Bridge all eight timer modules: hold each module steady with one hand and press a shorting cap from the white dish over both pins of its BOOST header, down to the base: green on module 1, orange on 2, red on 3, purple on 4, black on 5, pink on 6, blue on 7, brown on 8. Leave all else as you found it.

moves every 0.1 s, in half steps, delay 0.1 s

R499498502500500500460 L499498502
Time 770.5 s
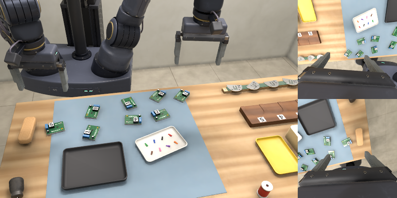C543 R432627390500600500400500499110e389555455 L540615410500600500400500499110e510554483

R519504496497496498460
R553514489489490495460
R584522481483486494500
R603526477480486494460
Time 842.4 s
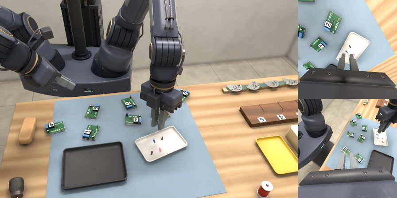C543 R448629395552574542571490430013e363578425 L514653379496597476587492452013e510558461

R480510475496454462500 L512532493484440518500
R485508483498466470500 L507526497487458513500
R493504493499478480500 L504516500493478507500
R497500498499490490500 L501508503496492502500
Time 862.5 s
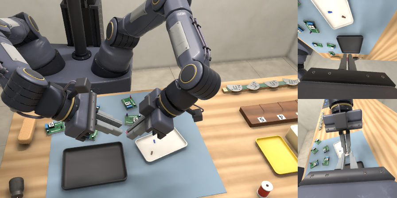C543 R489630357577562514510511401013e395598411 L493636359435576501505506400005e519579435

L496498502
R498498503
hold
hold
hold
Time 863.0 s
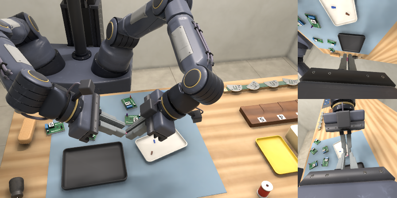C543 R490631358577562514509511401013e396598411 L493636358432573502508511401005e520581434

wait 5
R507504504
R513508506500500500487
R511508505
hold
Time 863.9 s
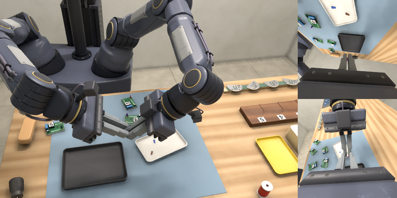C543 R492632358577562514510511401013e397599411 L493636358432573502508511401005e520581434

hold
hold
hold
hold
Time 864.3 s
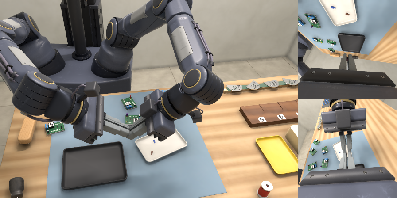C543 R492632358577562514510511401003e398599411 L493636358432573502508511401005e520581434

hold
L498498503500498500510
L498498503500498500509
hold
L499498502
hold
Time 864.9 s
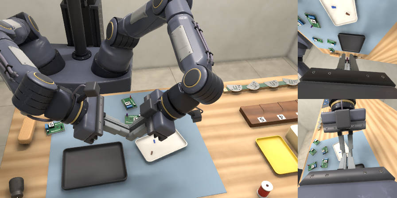C543 R492632358577562514509511401003e398599411 L493636359432573502509511401015e520580434

hold
R494494501 L501494503500500500540
R487490501 L508488503500500500540
R479484515498502503500 L521482516498506496540
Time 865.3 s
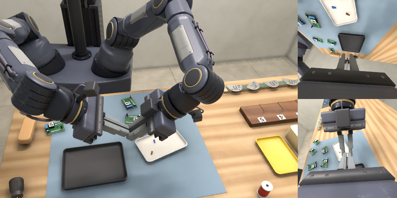C543 R491631358577562514509511401003e397599411 L494635358432573502509511401014e520581434

R474478540499506509500 L538480541494516494540
R478482574497508515500 L546486573491522492540e521476545
R487496604496510517500 L548502603490528489537
R498508620496510517500 L544514617492530490500
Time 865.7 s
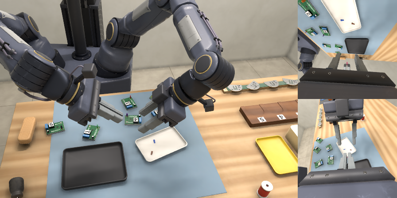C543 R487629369572568509504510401003e389588415 L502633370436577506497506400054e522577440

R504514629497510519500 L543524621492532490500
R509520630497510519500 L539532623494532491500
R513524627496510517500 L535536623495532492500
R515528627496510517500 L532540623495532492500
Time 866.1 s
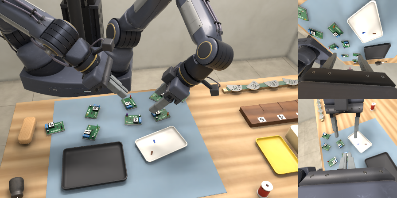C543 R489633396563577502494507400003e385570430 L511639396444582516474501403069e524568457

R517530621496510517500 L528544618495530492500
R519536610495510516500 L522552610497530493500
R522540595496510514500 L515556598499528494500
R519540570495508511500 L509552575498522496500
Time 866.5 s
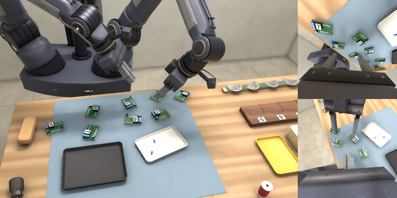C543 R493640421554584494486502401003e392560445 L516650420453585525453500412069e521562469

R514532538497506508500 L501540543499514497500
R506520516 L497524519501508498500
R501508506 L496510507
L496500502
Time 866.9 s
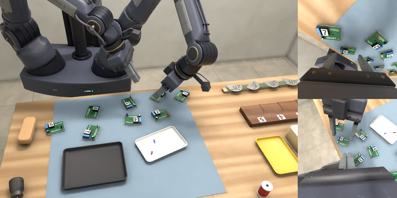C543 R496646428549587491482500402003e400559452 L517658429456585529445500416069e521561471

hold
hold
hold
R499500502
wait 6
L497508501
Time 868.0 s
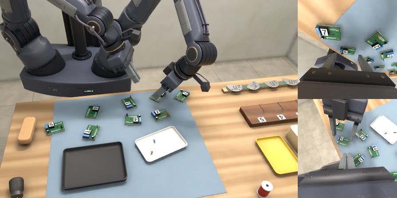C543 R496646428549587491482500402003e401559452 L517658429456585529445500416069e521561471

L497518501500502500500
R499498502 L499522502
L499522502500500500474
L499516502
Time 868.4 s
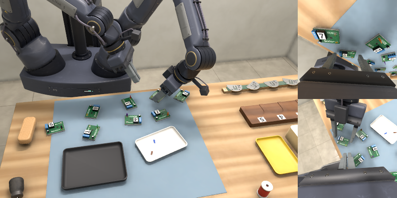C543 R496646428549587491482500402003e401559452 L517662428457585529444500417069e522562469

L499510502
L499504502498500499500
hold
hold
